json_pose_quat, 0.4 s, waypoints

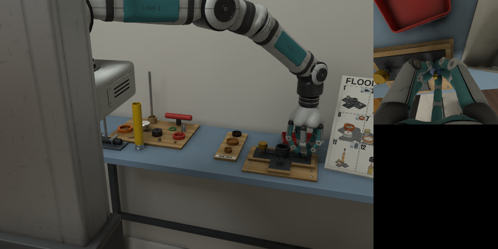R 562 -497 810, 0 0 -100, -90 -43 0, 20, tips 0 -19 147, 15 -10 146, 14 11 146, -5 17 146, -19 -1 146. Base. Camera -592 -443 1356, 89 26 -38, 27 -96 -2
{"arm": {"position": [0.562, -0.497, 0.810], "rotation": [0.000, -0.847, 0.532, 0.001], "gripper": 0.020, "thumb": [0.000, -0.019, 0.147], "index": [0.015, -0.010, 0.146], "middle": [0.014, 0.011, 0.146], "ring": [-0.005, 0.017, 0.146], "little": [-0.019, -0.001, 0.146]}, "base": [0.000, 0.000, 0.000]}

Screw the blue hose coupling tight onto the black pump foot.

{"arm": {"position": [0.563, -0.497, 0.811], "rotation": [0.000, -0.712, 0.702, 0.003], "gripper": 0.005, "thumb": [0.000, -0.009, 0.141], "index": [0.008, 0.004, 0.140], "middle": [0.000, 0.009, 0.141], "ring": [-0.007, 0.000, 0.139], "little": [-0.003, -0.010, 0.139]}}
